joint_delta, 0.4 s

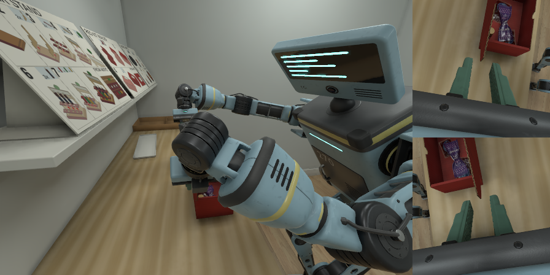R joints 133 22 -79 35 -61 97 -74, 684 -188 196, -4 58 -82, 100 7 0, 26. L joints 115 25 -40 59 -91 104 -53, 657 190 202, 4 -59 -80, -100 -6 0, 26. Torso joints 303. Base. Camera 663 584 478, -8 -93 -35, -100 9 -1

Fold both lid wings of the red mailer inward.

R478512501553497466525493 L469500496532494474515493 B500500500
